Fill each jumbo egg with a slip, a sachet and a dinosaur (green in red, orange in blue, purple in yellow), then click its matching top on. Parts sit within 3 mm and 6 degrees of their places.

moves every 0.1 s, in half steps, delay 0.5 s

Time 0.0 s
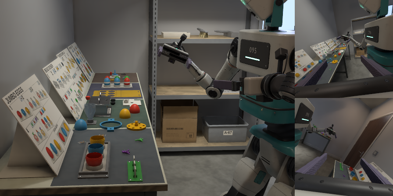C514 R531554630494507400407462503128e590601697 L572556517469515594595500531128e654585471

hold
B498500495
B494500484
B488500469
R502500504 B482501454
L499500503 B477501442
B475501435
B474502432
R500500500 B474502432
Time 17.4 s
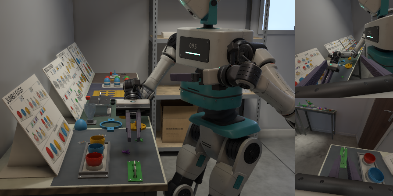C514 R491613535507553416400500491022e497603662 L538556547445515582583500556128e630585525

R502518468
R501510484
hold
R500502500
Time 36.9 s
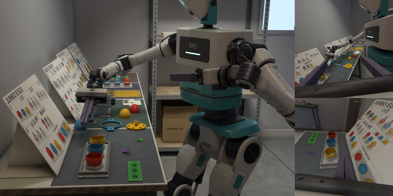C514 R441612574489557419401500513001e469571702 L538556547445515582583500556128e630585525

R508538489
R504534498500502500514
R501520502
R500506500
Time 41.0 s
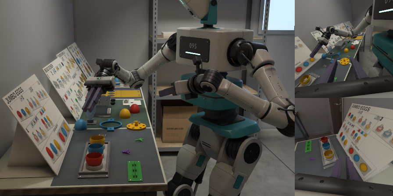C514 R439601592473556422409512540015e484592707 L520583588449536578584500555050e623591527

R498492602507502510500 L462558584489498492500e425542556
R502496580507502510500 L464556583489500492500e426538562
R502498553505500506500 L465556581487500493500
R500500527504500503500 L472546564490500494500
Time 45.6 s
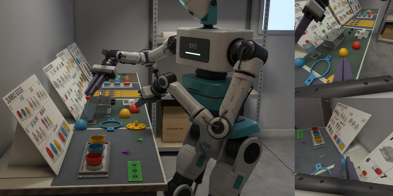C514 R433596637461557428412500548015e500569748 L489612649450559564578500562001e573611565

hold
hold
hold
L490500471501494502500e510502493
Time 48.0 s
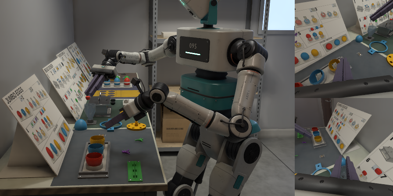C514 R433596637461557428412500548015e500569748 L462611567426558534541500591001e581602539

L497538490498496501514
L500524500
hold
L500502500
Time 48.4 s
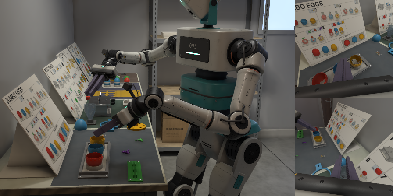C514 R433596637461557428412500548015e500569748 L456612545422557525529499596001e579598535

hold
hold
hold
hold
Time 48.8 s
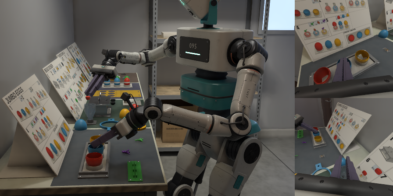C514 R433596637461557428412500548015e500569748 L454620541421557522526500596004e580599536

hold
hold
hold
L500476500
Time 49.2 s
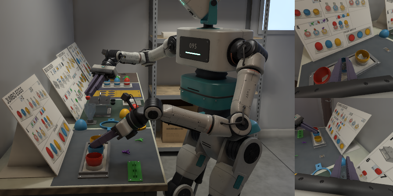C514 R433596637461557428412500548015e500569748 L454620541421557521526500597015e580599536

L500454504e491492496
L506448521500502500500e494496496
L515454544500504500531
L524470569500506500500
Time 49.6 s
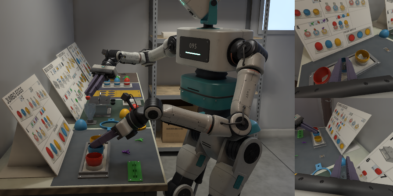C514 R433596637461557428412500548015e500569748 L454620541421557521526500597015e580599537

L529490588500506500500
L532504598501508502500
L532510598501508502500
L533518595500508500500
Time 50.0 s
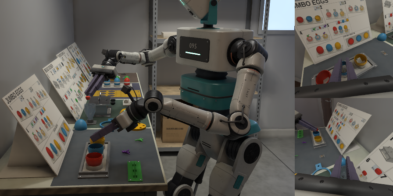C514 R433597637461557428412500548015e500569748 L455612543421557522526500596015e579598536

L532524594502508499500
L529528593503506501500e518530545
L528530587501506502500e521530545
L523526567500506500500
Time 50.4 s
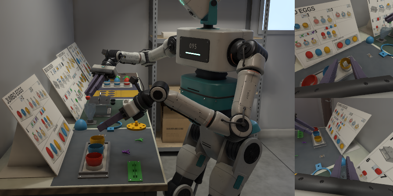C514 R433596637461557428412500548015e500569748 L461609561422557525531500595046e582602539

L515522544
L507512523500502500500
hold
hold
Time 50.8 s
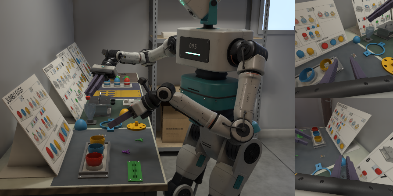C514 R433596637461557428412500548015e500569748 L468614582423556529535500594046e586608546

L500500500
L496502502
L479512508
L461522515
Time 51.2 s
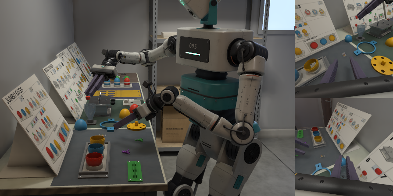C514 R433596637461557428412500548015e500569748 L472618593423556531538500593046e589612552

L448528522
L444534522
L446532521
L452528520
L461522515
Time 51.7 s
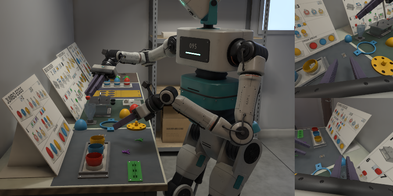C514 R433596637461557428412500548015e500569748 L470619593423556531538500593046e588612553

L471518513
L483514506
L494510501
hold
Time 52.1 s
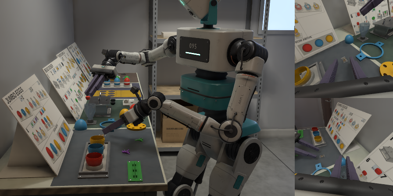C514 R433596637461557428412500548015e500569748 L460625598424556531538500592046e579611558

L501502502
L501502502500500500460
L500502500500500500460
L500502500500500500460
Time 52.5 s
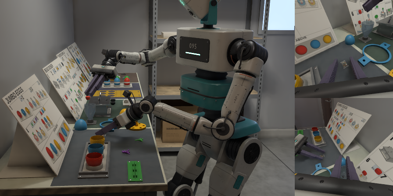C514 R433596637461557428412500548015e500569748 L451630601423556531538500592046e574611561

hold
L499502498499500498465
hold
hold
hold
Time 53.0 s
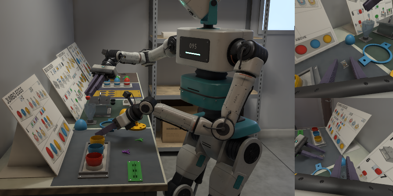C514 R433596637461557428412500548015e500569748 L451631601423556531538500593045e574611561

L500498500
L500482500
L500460500
L504438498
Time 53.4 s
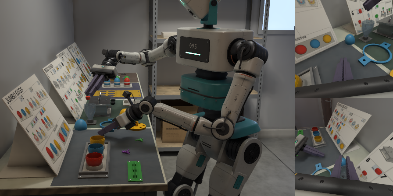C514 R433596637461557428412500548015e500569748 L451631601424556531538500592001e574611561

L509430495
L511438495
L507456496
L504476498
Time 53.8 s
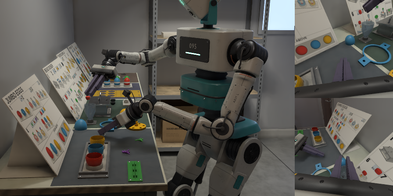C514 R433596637461557428412500548015e500569748 L451628601424557531538500592001e573610561

hold
hold
hold
hold
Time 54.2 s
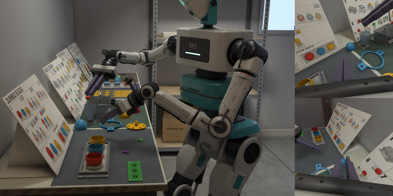C514 R433596637461557428412500548015e500569748 L453616600424557531538500592001e570608559

hold
hold
hold
hold
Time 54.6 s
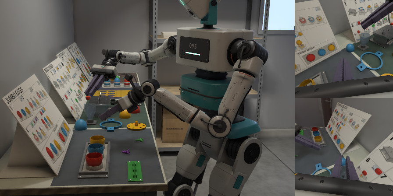C514 R433596637461557428412500548015e500569748 L454613600424557531538500592001e570608558

hold
hold
hold
hold
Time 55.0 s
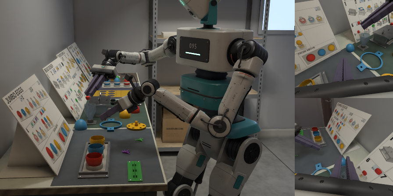C514 R433596637461557428412500548015e500569748 L454613600424557532538500592001e570608558

hold
hold
L500500496
L500500473500498500500
L501498448500496500500
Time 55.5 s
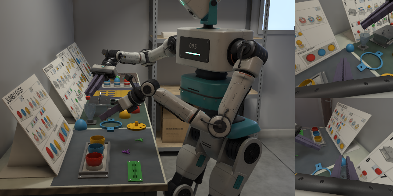C514 R433596637461557428412500548015e500569748 L454613600424557532538500592001e570608558

L503498422500496500500
L503498404500496500500
L503498395500496500500e521488458
L503500395500494500500
L504500397
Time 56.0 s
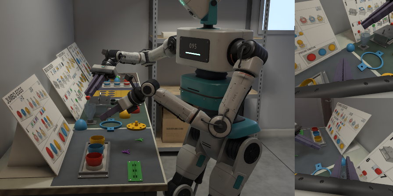C514 R433596637461557428412500548015e500569748 L454613598424557531538500593001e570607557

L504498397499494498500
L501496396
L502498398498494501500
L504498397498494501500
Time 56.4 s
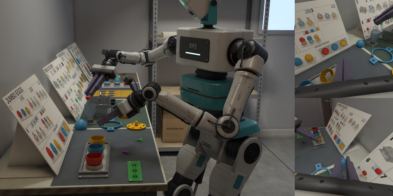C514 R433596637461557428412500548015e500569748 L454612578423557529535500594001e574605548

L504500397500494500500
L503498395500494500500e498478479
L504502402499494498500
L501518423
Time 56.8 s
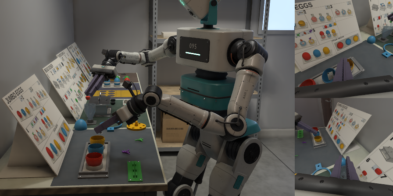C514 R433596637461557428412500548015e500569748 L455612555422557527532499595001e577600539

L501536448498496501500
L501540475498496501500
L501536493497498499514
L500522500
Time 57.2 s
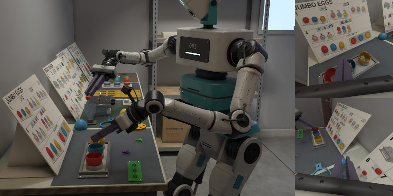C514 R433596637461557428412500548015e500569748 L456612532421557524529499596001e579595532

L500508500500498500500
hold
hold
hold
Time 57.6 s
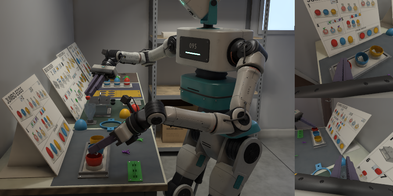C514 R433596637461557428412500548015e500569748 L456618520421557522527499596001e578594531

hold
hold
hold
hold
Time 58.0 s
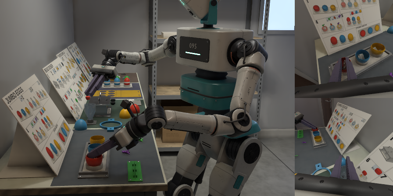C514 R433596637461557428412500548015e500569748 L456620520421557522526500596015e579594532

hold
hold
hold
hold
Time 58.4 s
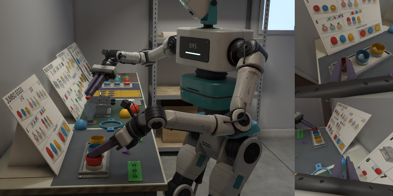C514 R433596637461557428412500548015e500569748 L456620520421557521526500597015e579594532

L500478500
L504456503
L521454514500498500500
L541466528500498500511
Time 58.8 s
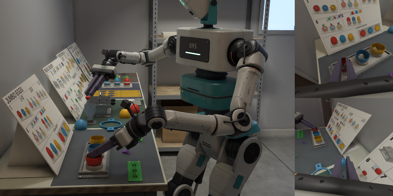C514 R433596637461557428412500548015e500569748 L456620520421557521526500597015e579594532

L562488543500496500500e563526504
L576506553499496498500e578532512
L582516559501496497500
L582516559502496499500
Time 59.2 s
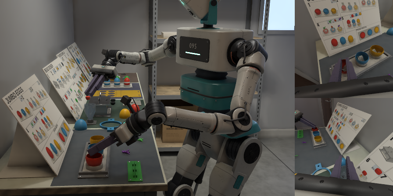C514 R433596637461557428412500548015e500569748 L456616520421557521526500597015e579593530

L582518559500496500500
L583516557499496498500
L581516558501496497500
L577516555e578506530
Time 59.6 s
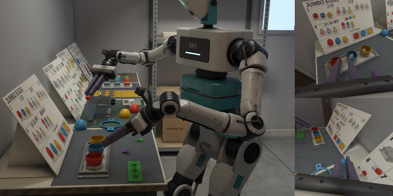C514 R433596637461557428412500548015e500569748 L469612529421558518523500597026e592598531

L560514543502498499500e562504529
L541508528
L521504514499498498500
hold
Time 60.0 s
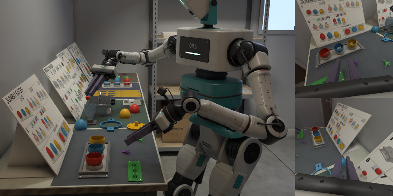C514 R433596637461557428412500548015e500569748 L488616541420559515519501598026e612601534

hold
hold
L479512504500504500503
L458524506500508500500
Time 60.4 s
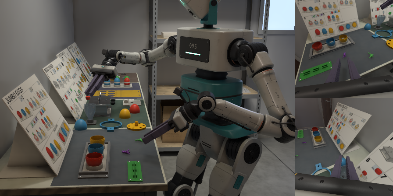C514 R433596637461557428412500548015e500569748 L501618551420559514517500599026e626602540

L443530507500510500500
L439530508500510500500
L445528510500508500500
L453526508
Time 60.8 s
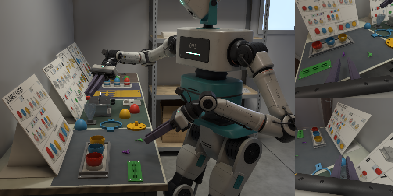C514 R433596637461557428412500548015e500569748 L502618551421560513516500599026e627602541

L462524508501502502500
L470518506
L482512505
L492510502
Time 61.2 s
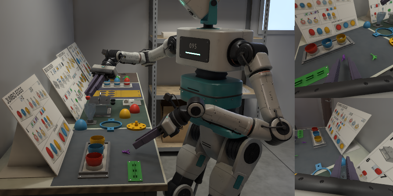C514 R433596637461557428412500548015e500569748 L491624553422560518523500597029e615605540

hold
hold
hold
L500500500500500500497
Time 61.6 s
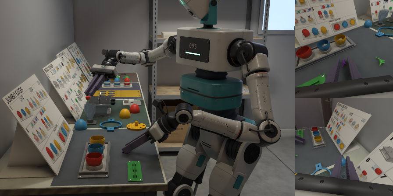C514 R433596637461557428412500548015e500569748 L481630555422559520525500597029e607607542

hold
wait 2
L500500500499500498497
hold
L500500500500500500497
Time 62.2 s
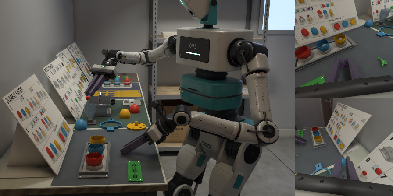C514 R433596637461557428412500548015e500569748 L480631555422559520525500597029e606608543

hold
L500500500500500500497
hold
L500500500500500500497
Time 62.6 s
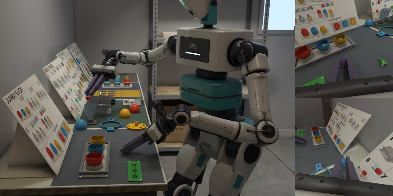C514 R433596637461557428412500548015e500569748 L480631555422560520525500597023e606608543

hold
L500500500500500500497
hold
L500490500
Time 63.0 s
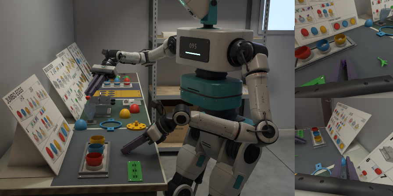C514 R433596637461557428412500548015e500569748 L480631555422560520525500597017e606608543

L500472500
L504450498
L510434497
L512434496
L510448497
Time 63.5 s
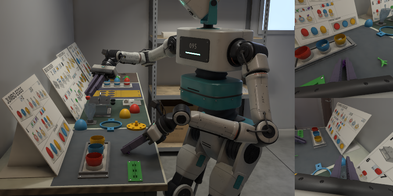C514 R433596637461557428412500548015e500569748 L481631555422560520525500597013e606608543

L506468499
L502486499
L500496500
hold
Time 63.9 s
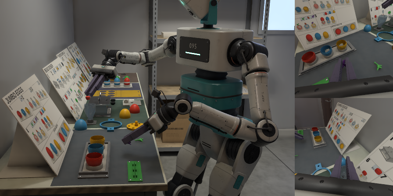C514 R433596637461557428412500548015e500569748 L482619555422559520525500597013e605606540

hold
L479500506501504502500
L454498512501508502500
L434496516501510502500
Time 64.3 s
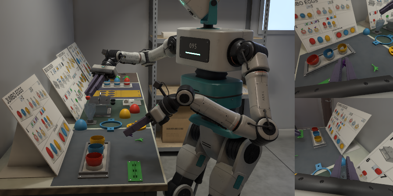C514 R433596637461557428412500548015e500569748 L483613554422560520525500597013e604604537

L420496518501514502500
L413496519501516502500
L416498520501514502500
L430510517499512503500
L448524513499508503500
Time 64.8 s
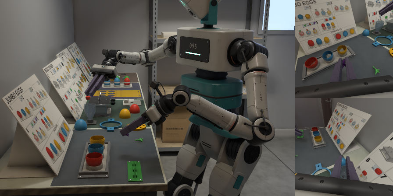C514 R433596637461557428412500548015e500569748 L478613556422559523528500596013e599604537

L471532506501504502500
L491530500500500500508
L500518500
hold
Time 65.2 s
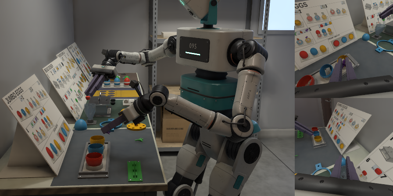C514 R433596637461558428412500548015e500569748 L460612560425558532539499592013e580601538

hold
hold
hold
hold
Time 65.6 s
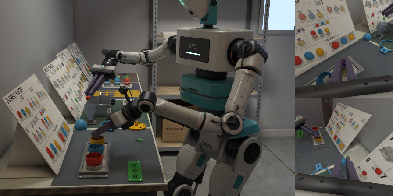C514 R433596637461557428412500548015e500569748 L453618562426558535542500591013e575600540

hold
L502478499e496498502
L507458501500502500500
L533462508500506500500
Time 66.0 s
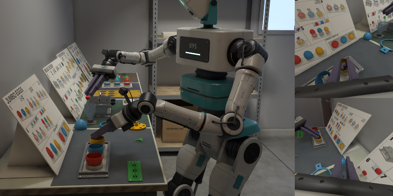C514 R433596637461557428412500548015e500569748 L453619562426558534542500591021e575600541

L565480514499508498516
L589498520499510498500
L598510524499512498500
L602516524499512498500e585512491
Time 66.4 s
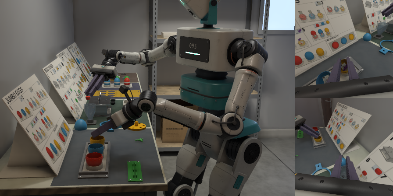C514 R433596637461557428412500548015e500569748 L453615562426557535542500591021e575600541

L601516523499512498500e586508492
L601516523501512497500e588498491
L600516525500514496500e589490490
L600516525498514496500e590484492
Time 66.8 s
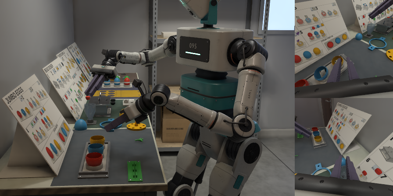C514 R433596637461557428412500548015e500568748 L468612565429558538548500588021e584601537

L594514522499512498500
L576512517501510497500
L551508512501508497500
L526504507
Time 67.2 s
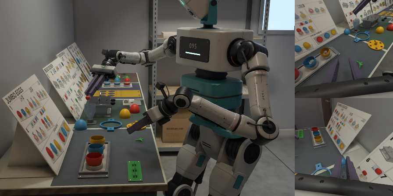C514 R433596637461557428412500548015e500569748 L491615570433560544555500584037e603602535

L508502503
hold
hold
L483512511500496500497
